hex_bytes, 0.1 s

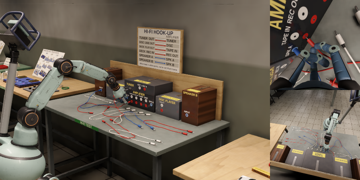R -65 711 2473, 43 81 40, -58 59 -56, 13, tips 0 29 102, 8 2 143, -7 -2 142. Base. Camera 745, 0 24 97, 100 0 0

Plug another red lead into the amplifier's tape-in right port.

8047FA808800800800EAF800800800800800800800800800800800800
